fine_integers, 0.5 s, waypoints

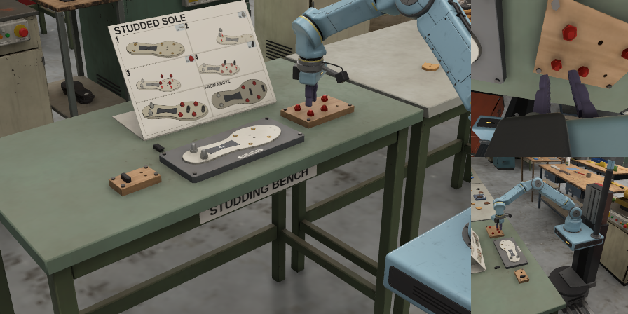R 688 -73 944, 2 0 -100, 47 -88 1, 26. Base. Camera -480 1065 1608, 71 -54 -45, -62 -79 -3
68836,-7330,94449,30401,7614,215,2574,0,0,0

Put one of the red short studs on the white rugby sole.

68990,-7694,91470,30341,7968,-11,2573,4,14,0
